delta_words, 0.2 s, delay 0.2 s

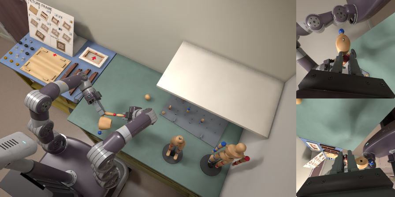R -119 1071 417, -57 76 30, -12 28 -95, 15. L -246 1072 437, 55 36 -76, 9 88 48, 20. Base. Camera 1284, 0 90 44, 100 0 0

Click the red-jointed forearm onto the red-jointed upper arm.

R left 4 down 1 away 1 tipaway 0 close 15 L right 1 tipaway 0 close 20 B500500500
